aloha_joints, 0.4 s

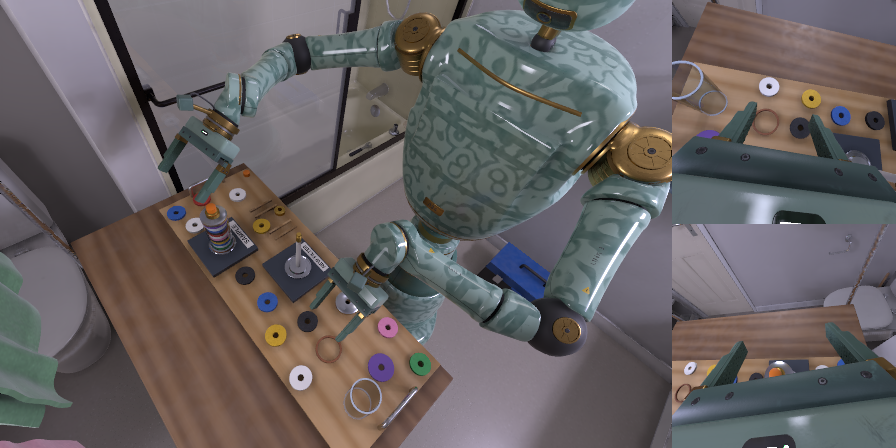R joints 56 59 -49 102 62 -59 -131, 620 -334 1094, 81 13 -57, 16 -99 0, 110. L joints 62 20 -79 101 49 -101 -74, 541 43 965, 68 -1 -73, -4 -100 -3, 73. Torso joints 389. Base. Camera 734 177 1597, -46 -38 -80, -74 67 11
[1.090, 0.346, -1.386, 1.757, 0.861, -1.757, -1.293, 0.66, 0.981, 1.038, -0.860, 1.785, 1.078, -1.035, -2.283, 1.00, 0.389, 0.000, 0.000, 0.000]

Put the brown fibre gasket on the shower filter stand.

[1.094, 0.487, -1.477, 1.722, 0.756, -1.277, -1.680, 0.66, 0.981, 1.038, -0.860, 1.785, 1.077, -1.036, -2.282, 1.00, 0.389, 0.000, 0.000, 0.000]
